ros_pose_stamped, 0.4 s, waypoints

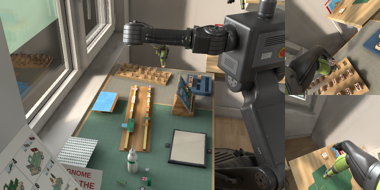R 448 -203 364, 0 0 -100, 100 0 0, 96, tips 15 -12 123, 21 106 124, 4 106 125, -13 107 122, -28 104 102. L 466 215 79, 1 0 -100, -69 73 0, 4, tips 15 -34 124, 16 -62 125, 6 -44 69, -10 -41 61, -21 -39 55. Base. Camera -885 923 853, 77 -33 -55, -39 -92 1
right_pose: {position: {x: 0.4478, y: -0.2032, z: 0.3639}, orientation: {x: -0.707, y: -0.707, z: 0.001, w: 0.001}}
right_gripper: {position: 0.0960}
right_thumb: {thumb_x: 0.0149, thumb_y: -0.0120, thumb_z: 0.1231}
right_index: {index_x: 0.0211, index_y: 0.1056, index_z: 0.1242}
right_middle: {middle_x: 0.0039, middle_y: 0.1063, middle_z: 0.1253}
right_ring: {ring_x: -0.0126, ring_y: 0.1067, ring_z: 0.1216}
right_little: {little_x: -0.0282, little_y: 0.1044, little_z: 0.1022}
left_pose: {position: {x: 0.4662, y: 0.2150, z: 0.0793}, orientation: {x: -0.370, y: 0.929, z: -0.001, w: 0.003}}
left_gripper: {position: 0.0036}
left_thumb: {thumb_x: 0.0155, thumb_y: -0.0344, thumb_z: 0.1237}
left_index: {index_x: 0.0157, index_y: -0.0625, index_z: 0.1251}
left_middle: {middle_x: 0.0064, middle_y: -0.0435, middle_z: 0.0692}
left_ring: {ring_x: -0.0098, ring_y: -0.0405, ring_z: 0.0613}
left_little: {little_x: -0.0206, little_y: -0.0391, little_z: 0.0550}
base: {forward: 0.0000, left: 0.0000, turn_left: 0.000}

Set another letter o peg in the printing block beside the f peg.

right_pose: {position: {x: 0.4478, y: -0.2036, z: 0.3636}, orientation: {x: -0.707, y: -0.707, z: 0.000, w: 0.001}}
left_pose: {position: {x: 0.4151, y: 0.1694, z: 0.1016}, orientation: {x: -0.159, y: 0.987, z: 0.001, w: 0.000}}
left_gripper: {position: 0.0000}
left_thumb: {thumb_x: 0.0164, thumb_y: -0.0448, thumb_z: 0.1202}
left_index: {index_x: 0.0173, index_y: -0.0523, index_z: 0.1219}
left_middle: {middle_x: 0.0064, middle_y: -0.0436, middle_z: 0.0645}
left_ring: {ring_x: -0.0097, ring_y: -0.0414, ring_z: 0.0569}
left_little: {little_x: -0.0206, little_y: -0.0402, little_z: 0.0521}
